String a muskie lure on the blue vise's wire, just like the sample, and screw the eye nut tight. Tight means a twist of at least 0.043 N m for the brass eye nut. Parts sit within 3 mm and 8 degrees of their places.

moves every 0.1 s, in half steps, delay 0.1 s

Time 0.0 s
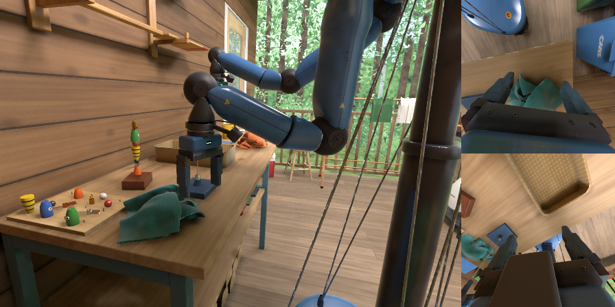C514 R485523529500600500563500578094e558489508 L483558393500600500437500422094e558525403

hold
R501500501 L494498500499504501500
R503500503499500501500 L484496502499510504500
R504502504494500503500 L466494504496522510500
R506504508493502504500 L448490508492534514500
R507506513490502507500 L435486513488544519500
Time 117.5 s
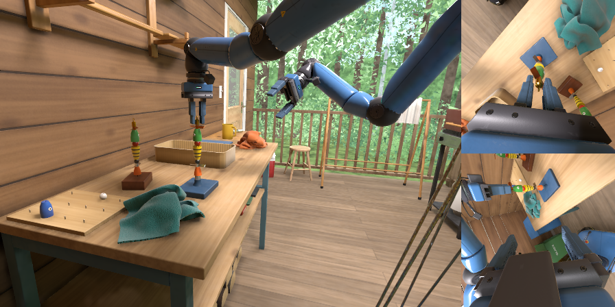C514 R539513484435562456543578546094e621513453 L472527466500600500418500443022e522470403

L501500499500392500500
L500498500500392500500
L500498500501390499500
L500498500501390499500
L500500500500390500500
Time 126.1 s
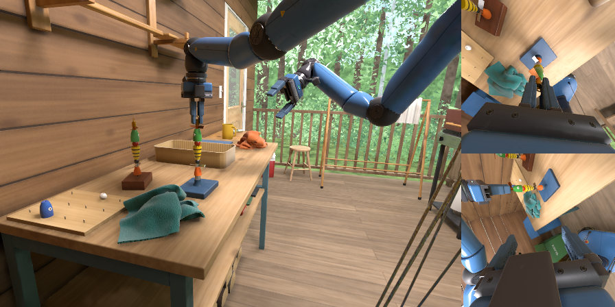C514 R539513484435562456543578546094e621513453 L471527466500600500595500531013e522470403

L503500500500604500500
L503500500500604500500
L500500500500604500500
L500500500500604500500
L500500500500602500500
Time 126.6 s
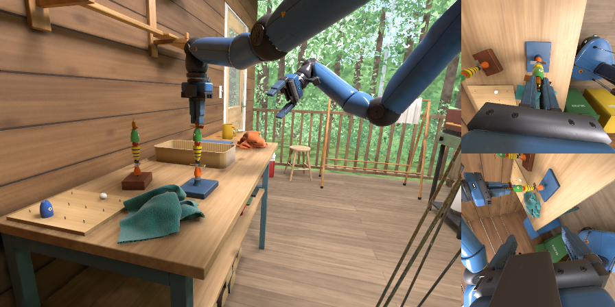C514 R539513484435562456543578546094e621513453 L472527465500600500584500446013e522470403

L500500500500604500500
L499500501500604500500
L499500501500604500500
L499500501500604500500
L500500503500604500500
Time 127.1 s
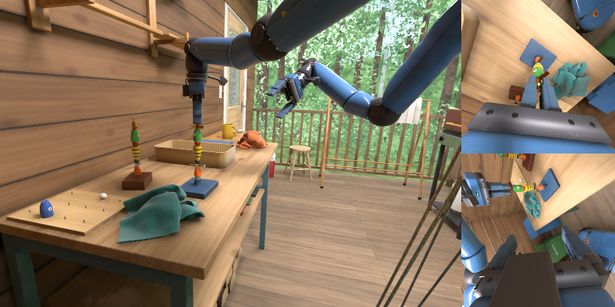C514 R539512484435562456543578546094e621513453 L472527465500600500491500400013e522470403

L499500504500604500500
L499500504501604499500
L499500504501604499500
L499500504500604500500
L500500506501604501500
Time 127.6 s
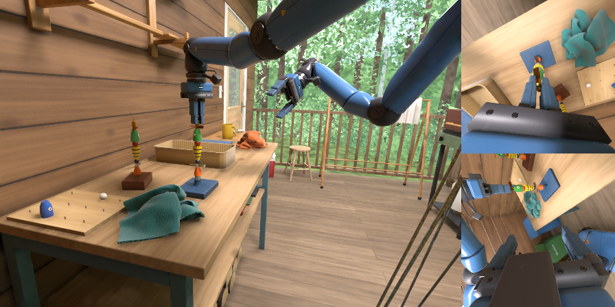C514 R539512484435562456543578546094e621513453 L472527465501600500417500444013e522470403

L500500506501604501500
L500500506500604500500
L501500504501604499500
L503500506501604499500
L503500506500600500500
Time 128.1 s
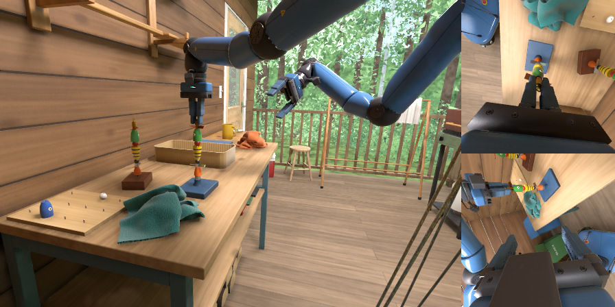C514 R539512484435562456543578546094e621513453 L471527465500600500408500539013e522470403

L503500506500584500500
L503500506500562500500
L504500504500534500500
L504500504500512500500
hold
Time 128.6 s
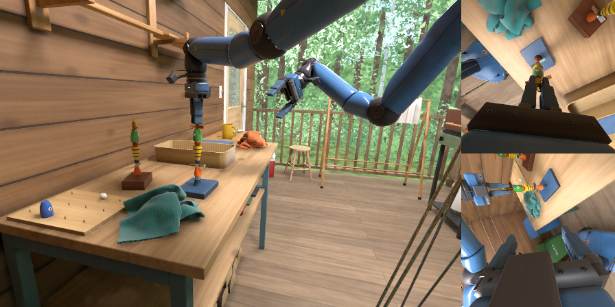C514 R539512484435562456543578546094e621513453 L471527465500600499453501588013e522470403

hold
L504500504501530499500
L504500504501562499500
L504500504500572500500
L504500504500574500500
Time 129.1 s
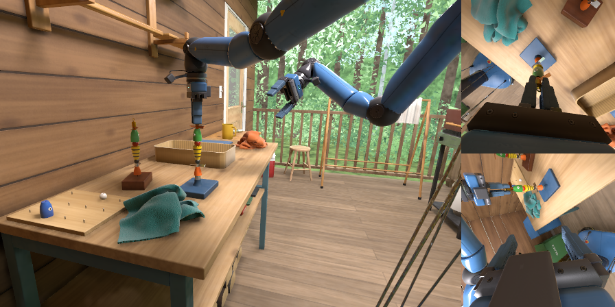C514 R539513484435562456543578546094e621513453 L471527465500600500481500598013e522470403

L504500504500574500500
L506500503500572500500
L504500501500566500500
L504498501500556500500
L504498501500532500500
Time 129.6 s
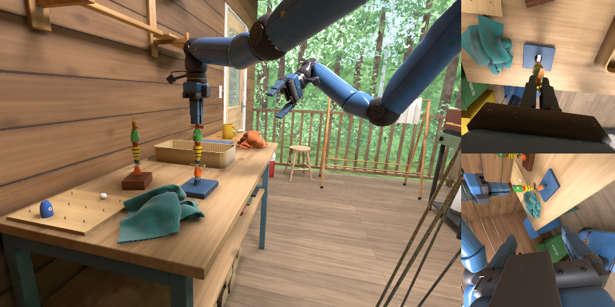C514 R539513484435562456543578546094e621513453 L471527465500600500541501591013e522470403

L504498501500512500500
hold
hold
L504498501500498500500
hold
hold
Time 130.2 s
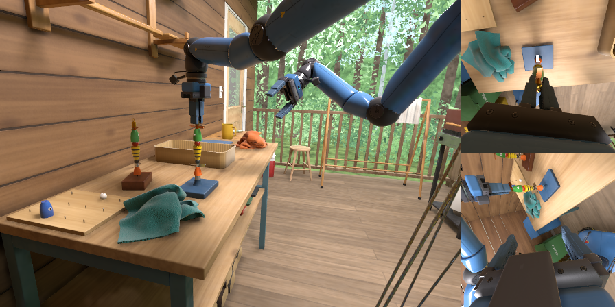C514 R539513484435562456543578546094e621513453 L471527465499600500554500584013e522470403

hold
hold
hold
hold
hold
hold
L504498501500498500500
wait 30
L504500501500500500500
hold
hold
hold
hold
hold
hold
hold
hold
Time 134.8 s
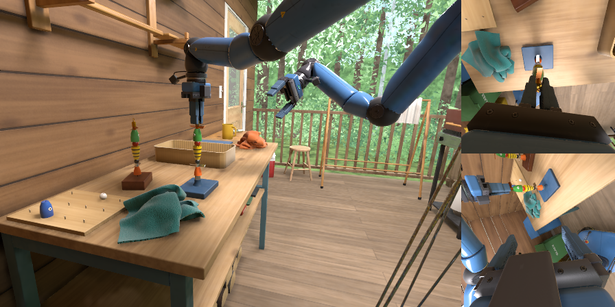C514 R539513484435562456543578546094e621513453 L471527465499600500554500584013e522470403

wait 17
L504500501499498499500
hold
hold
hold
hold
hold
hold
hold
hold
hold
L504500501500500500500
hold
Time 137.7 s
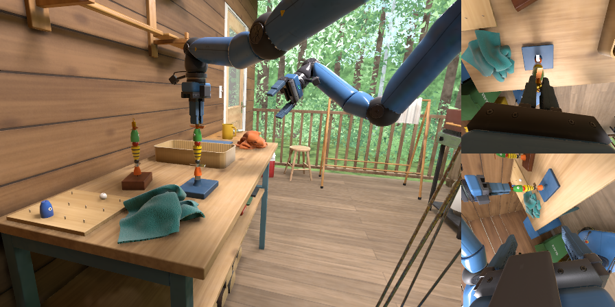C514 R539513484435562456543578546094e621513453 L471527465500600500554500584013e522470403

hold
hold
hold
hold
hold
hold
hold
L504500501500498500500
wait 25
L504500501500500500500
hold
hold
hold
hold
hold
hold
hold
hold
hold
hold
hold
hold
hold
hold
L504500501500498500500
hold
hold
hold
hold
hold
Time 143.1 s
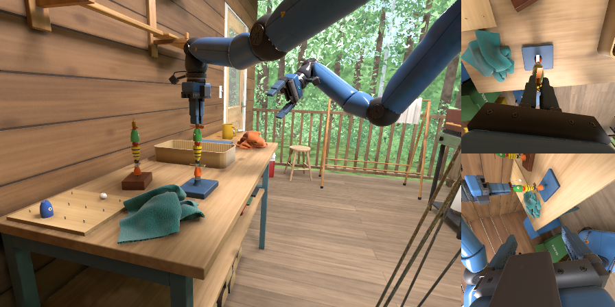C514 R539513484435562456543578546094e621513453 L471527465499600500554500584013e522470403

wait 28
L504500501499500499500
hold
L504500501500500500500
hold
hold
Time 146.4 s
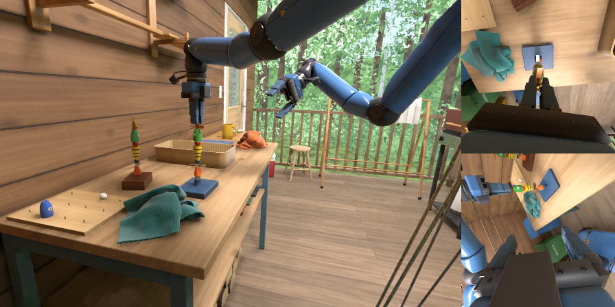C514 R539513484435562456543578546094e621513453 L471527465500600500554500584013e522470403

hold
hold
L504498501500498500500
hold
hold
L504500501500498500500
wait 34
L504498501500500500500
hold
hold
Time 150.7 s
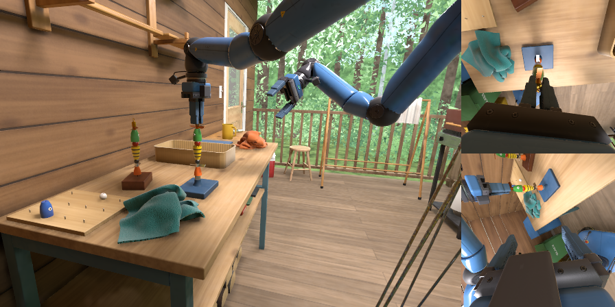C514 R539513484435562456543578546094e621513453 L471527465499600500554500584013e522470403

hold
hold
hold
hold
hold
hold
hold
hold
hold
hold
hold
hold
hold
hold
L504500501500498500500
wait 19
L504498501499498499500
hold
L504500501500498500500
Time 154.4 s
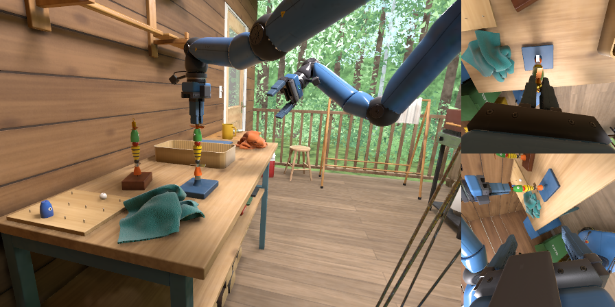C514 R539513484435562456543578546094e621513453 L471527465500600500554501584013e522470403

hold
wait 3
L504498501500500500500
hold
hold
hold
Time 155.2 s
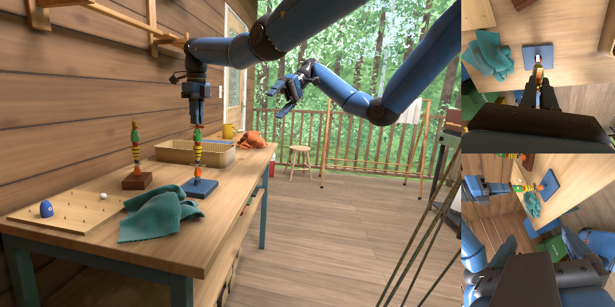C514 R539513484435562456543578546094e621513453 L471527465500600500554500584013e522470403

hold
L504498501500500500500
hold
hold
hold
hold
hold
hold
hold
hold
hold
hold
hold
hold
hold
hold
hold
hold
hold
hold
hold
hold
hold
hold
hold
hold
L504498501500498500500
hold
hold
hold
hold
hold
hold
hold
hold
hold
hold
hold
hold
hold
hold
hold
hold
hold
hold
hold
hold
hold
hold
hold
hold
L504498501500500500500
hold
hold
hold
hold
hold
hold
hold
hold
hold
hold
hold
hold
hold
L504500501500498500500
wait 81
L504500501499500499500
hold
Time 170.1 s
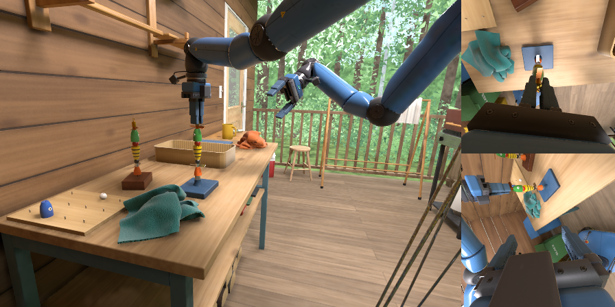C514 R539513484435562456543578546094e621513453 L471527465499600500554500584013e522470403

hold
hold
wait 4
L504498501500498500500
hold
hold
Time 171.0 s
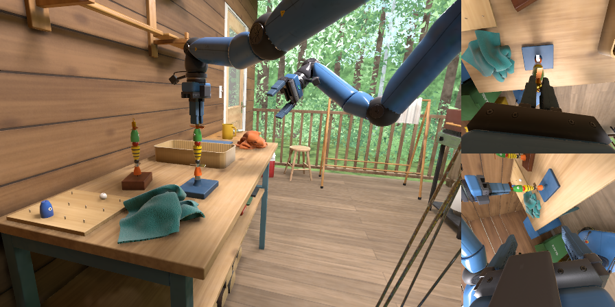C514 R539513484435562456543578546094e621513453 L471527465500600500554501584013e522470403

hold
hold
hold
hold
hold
hold
hold
hold
hold
hold
hold
hold
hold
hold
hold
hold
hold
hold
hold
hold
hold
hold
hold
hold
hold
hold
hold
hold
hold
hold
hold
hold
hold
hold
hold
hold
hold
hold
hold
hold
hold
hold
hold
hold
hold
L504500501500498500500
hold
hold
hold
hold
hold
hold
L504500501500500500500
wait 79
L504498501500498500500
hold
hold
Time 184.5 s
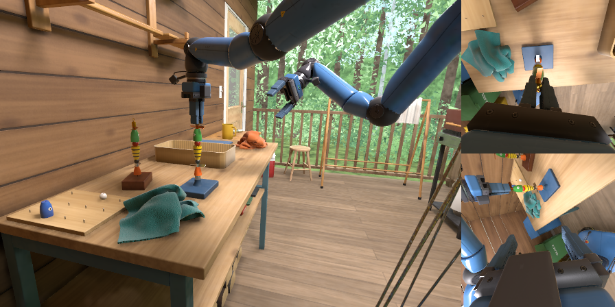C514 R539513484435562456543578546094e621513453 L471527465500600500554500584013e522470403

hold
hold
hold
hold
hold
hold
hold
L504500501500500500500
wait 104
L503498500500498500500
hold
hold
hold
hold
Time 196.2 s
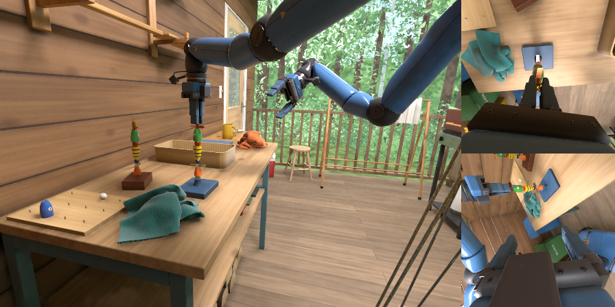C514 R539513484435562456543578546094e621513453 L471527465499600500554500584013e522471403

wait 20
L503498500500500500500
hold
hold
hold
hold
hold
hold
hold
hold
hold
hold
hold
hold
hold
hold
hold
L503498500499498499500
hold
L503500500500498500500
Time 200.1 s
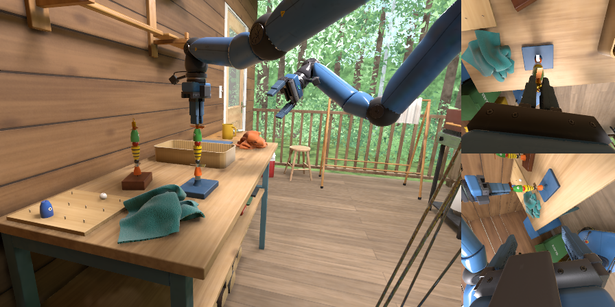C514 R539513484435562456543578546094e621513453 L471527465500600500554501584013e522470403

hold
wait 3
L503498500500500500500
hold
hold
hold
